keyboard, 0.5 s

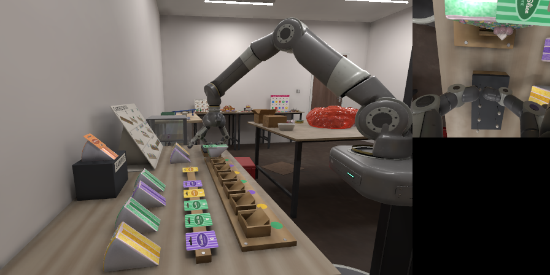R 36 243 1013, -2 100 -1, -99 -2 -13, 4, tips 0 -15 158, 30 124 157, 0 12 160, -30 121 160. Base. Camera 1071, 0 19 98, 100 1 0

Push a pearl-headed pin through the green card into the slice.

> r17 x4 thumb 0 2 0 index 0 -2 2 middle 0 -6 -1 ring 0 -2 2
